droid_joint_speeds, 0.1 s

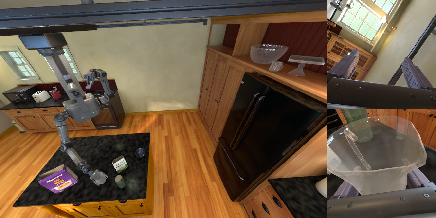R joints 28 21 -37 49 -6 3 -148, 710 -231 42, 86 30 -41, 33 -94 0, 84. L joints 116 4 -9 55 -68 -54 7, 604 73 1050, 89 -45 3, 15 38 91, 94. Torso joints 767. Base. Camera 1606 -105 1367, -58 56 -59, 71 70 -5

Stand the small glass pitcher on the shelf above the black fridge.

[-0.13, 0.09, 0.23, 0.44, -0.14, -0.30, -0.07, 0.21, 0.00, 0.00, 0.00, -0.01, 0.00, 0.00, -0.01, 0.00, -0.001, 0.000, 0.000, 0.00]
